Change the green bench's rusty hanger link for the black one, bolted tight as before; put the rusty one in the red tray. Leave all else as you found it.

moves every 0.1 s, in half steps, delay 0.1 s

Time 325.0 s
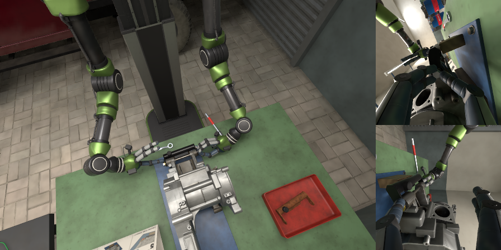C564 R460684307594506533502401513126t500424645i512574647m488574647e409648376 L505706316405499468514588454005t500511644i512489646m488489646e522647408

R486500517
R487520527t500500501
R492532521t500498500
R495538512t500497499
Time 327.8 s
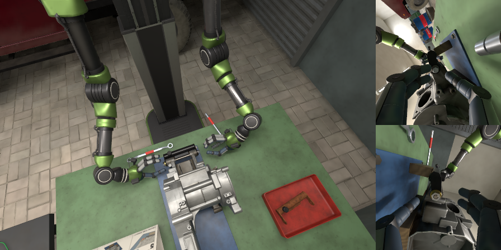C564 R458704300595499532487407535072t500456645i512545647m488544646e408646364 L515706319405523478531579448030t500524645i512476646m488476646e522648411

Rt500512500i500488500m500488500 L520504511489530424500t500502500m500498500
Rt500512500i500488500m500488500 L518504509489530424500i500499500
R501498502498500501500t500505500i500488500m500490500 L518504511489528424500
Rt500505500i500494500m500495500 L517504514490528426500
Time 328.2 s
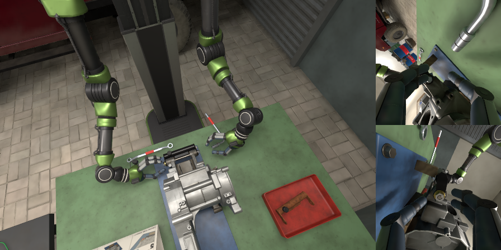C564 R458706300595500532485412545044t500470646i512532647m488530647e407646364 L519708321421561491551558436037t500528645i512474647m488473647e518649415

Rt500504500i500495500m500496500 L516506518492530425500
Rt500508498i500495499m500495499 L513506523493530425500
Rt500502500i500498500m500498500 L512508526493532425500
L511508528495530430500
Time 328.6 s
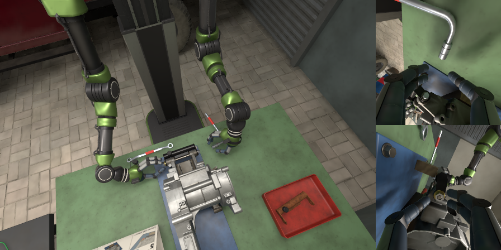C564 R458706300595500532485412545030t500476645i512524647m488523646e408646364 L522710324453588498558530424038t500528645i512473647m488473647e515649421

Rt500498501 L510506526495528437500
Rm500501500 L509504522497522449500
L508504519496518459500
L505502511497512476500
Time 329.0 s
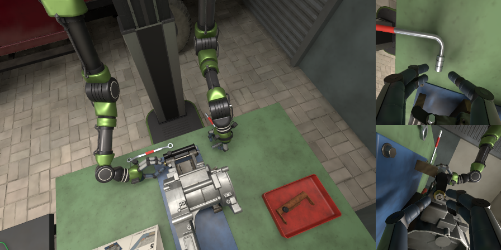C564 R458706300595500532485412545029t500476646i512523647m488522646e407646364 L525711328489599501552506415038t500528645i512473647m488473647e513649429

L502502506498506488500
L501500502
hold
L501498502
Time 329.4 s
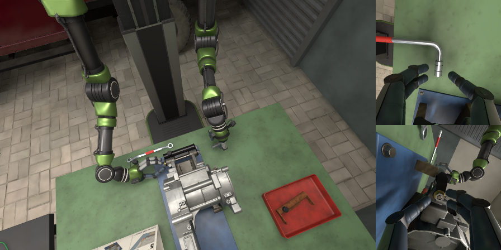C564 R458706300595500532485412545030t500476646i512523647m488523646e408646364 L526712329500600500548500412038t500528645i512473647m488473647e514649431

hold
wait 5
L501512502
L501526502
L501538502500498500500
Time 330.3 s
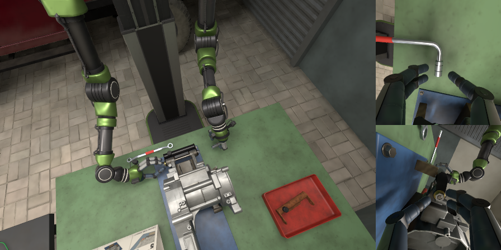C564 R458706300595500532485412545030t500476646i512523647m488523646e407646364 L526712329500600500548500412038t500528645i512473647m488473647e514649431

L500542500
L500540500
L501534502
L501528502
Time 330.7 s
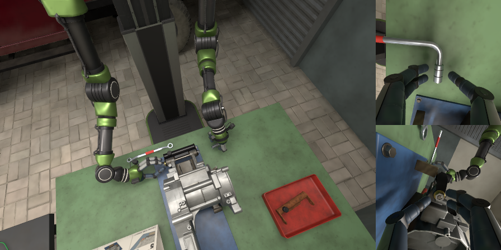C564 R458706300595500532485412545030t500476646i512523647m488523646e407646364 L526718329500600500549500413038t500528645i512473647m488473647e514649430

L501522502
L501514502
hold
hold
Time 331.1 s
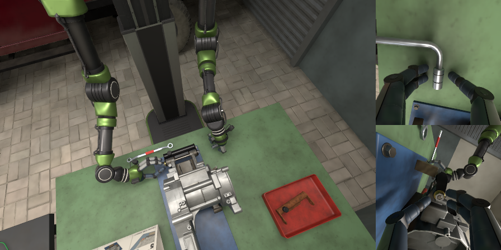C564 R458706300595500532485412545030t500476646i512523647m488523646e407646364 L526722329500600500549500413038t500528645i512473647m488473647e514649429

Lt500495500i500505500m500505500
hold
hold
Lt500495499i500504499m500504499
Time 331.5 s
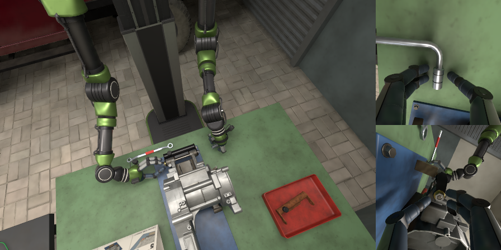C564 R458706300595500532485412545030t500476646i512523647m488523646e408646364 L526722329500600500549500413032t500525645i512475647m488476646e514649429

L499504504t500484495i500512497m500512497
Lt500476489i500519493m500519493
Lt500476489i500520493m500519493
Lt500483492i500515495m500515495
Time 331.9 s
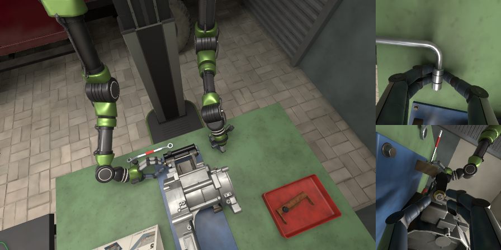C564 R458706300595500532485412545030t500476646i512523647m488523646e407646364 L526723329500600500549500413015t500515643i512483645m488483645e514649429

Lt500483493i500515495m500515495
Lt500480491i500518494m500518494
Lt500479490i500518493m500518493
Lt500478489i500519493m500519493
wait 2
L500498500499500490500
L497494499498500480500
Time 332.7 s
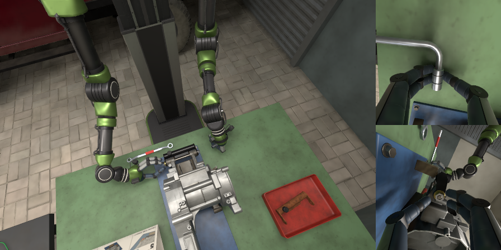C564 R458706300595500532485412545030t500476646i512523647m488523646e408646364 L526723329500600500549500413014t500515643i512484645m488484645e514649429

L491488490493504471500
L482480483487508471500
L475468480475512474500
L469454482466514477500
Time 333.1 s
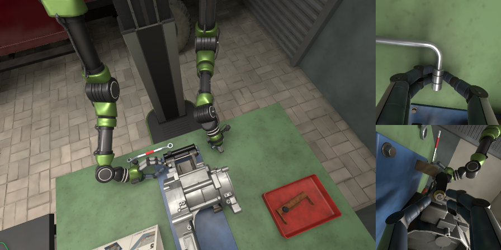C564 R458706300595500532485412545030t500476646i512523647m488523646e408646364 L524721327515599496546490412014t500515643i512484645m488484645e514649429

L468444485460514479500
L467438483456514480500
L470438484459514483500
L472442484464514486500
